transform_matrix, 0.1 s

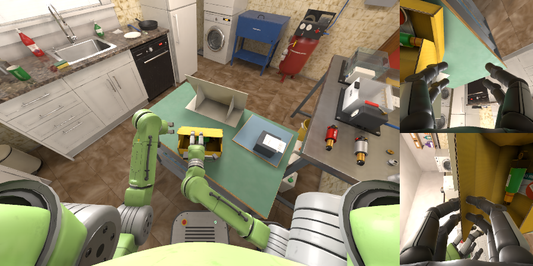R 464 13 1036, 99 -2 -15, -15 1 -99, 0, tips 18 -7 146, 18 7 145, -18 5 143, -18 -8 148. L 529 198 990, 52 7 -85, -11 99 1, 69, tips 19 43 147, 18 -43 147, -18 -43 146, -18 43 146. Base. Head 0 54. Camera 104 0 1557, 58 0 -81, 0 -100 0
right matrix: -0.017 -0.151 0.988 0.464 -1.000 0.008 -0.016 0.013 -0.006 -0.989 -0.151 1.036; gripper: 0.000; thumb: 0.018 -0.007 0.146; index: 0.018 0.007 0.145; middle: -0.018 0.005 0.143; ring: -0.018 -0.008 0.148
left matrix: -0.848 -0.108 0.519 0.529 -0.084 0.994 0.069 0.198 -0.524 0.015 -0.852 0.990; gripper: 0.069; thumb: 0.019 0.043 0.147; index: 0.018 -0.043 0.147; middle: -0.018 -0.043 0.146; ring: -0.018 0.043 0.146
base: 0.000 0.000 0.000
head: 0.001 0.949

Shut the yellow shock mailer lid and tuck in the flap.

right matrix: -0.012 -0.141 0.990 0.464 -1.000 0.006 -0.012 0.013 -0.004 -0.990 -0.141 1.036; thumb: 0.018 0.016 0.132; index: 0.018 -0.027 0.121; middle: -0.018 -0.021 0.126; ring: -0.018 0.032 0.118
left matrix: -0.928 -0.101 0.358 0.583 -0.082 0.994 0.067 0.187 -0.363 0.033 -0.931 0.978; thumb: 0.019 0.042 0.147
